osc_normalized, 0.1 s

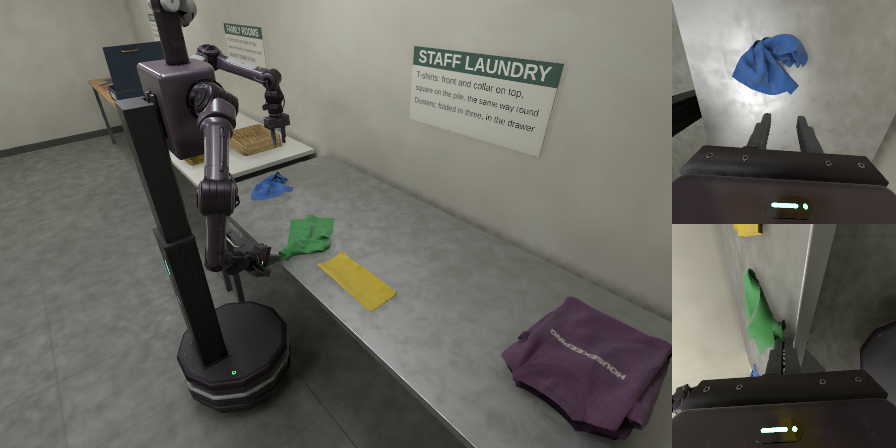R 171 -265 820, 84 28 -47, -45 -15 -88, 2. L 486 226 1065, 0 1 -100, 100 -2 0, 37. Base. Camera -302 -1340 1693, 48 69 -54, 81 -59 -4

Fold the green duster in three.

[0.021, 0.014, 0.034, -0.009, 0.035, -0.007, 0.93, 0.000, 0.000, 0.000, 0.000, 0.000, 0.000, 0.33, 0.000, 0.000, 0.000]
